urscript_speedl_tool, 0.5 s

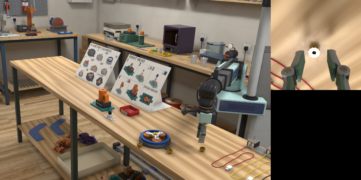R 335 636 1246, -3 100 0, 3 0 100, 38. Base. Camera 707, 2 32 95, 100 -5 0

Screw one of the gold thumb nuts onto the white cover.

speedl(in_tool([-0.013, -0.004, 0.024, -0.01, -0.02, -0.01]), a=5)
rq_move(155)
set_base([0.000, 0.000, 0.000])
